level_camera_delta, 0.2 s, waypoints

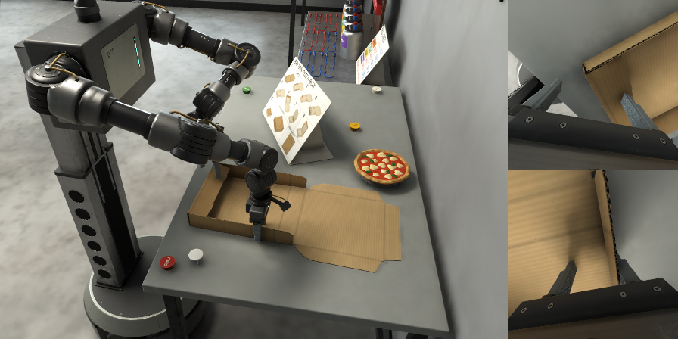R 16 1006 948, -1 100 -5, -23 -5 -97, 65. L -168 967 1215, 12 98 -15, 58 -19 -79, 110. Base. Camera 1022, 0 62 78, 100 0 0

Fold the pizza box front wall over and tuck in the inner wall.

R498513500497500501501 L493504492501482502501 B500500500
